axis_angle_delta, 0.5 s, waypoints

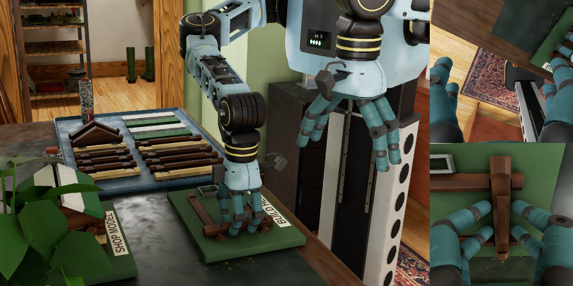R 490 46 35, 1 1 -100, 46 89 1, 24, tips 19 -20 130, 19 20 131, -19 20 131, -19 -19 131. L 508 264 254, 0 0 -100, 0 -100 0, 112, tips 19 66 131, 19 -66 131, -19 -66 131, -19 66 131. Base. Camera 1165 617 527, -68 -64 -35, -69 72 1

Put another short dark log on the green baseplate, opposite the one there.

right position: -0.1 -2.8 3.1; gripper: 2.7; thumb: 0.0 -0.2 0.1; index: 0.0 0.2 0.0; middle: 0.0 0.0 0.0; ring: 0.0 -0.2 0.0
left position: 0.0 0.0 0.0; rotation: 0.62 -0.78 0.06 0.1
base: 0.0 0.0 0.0
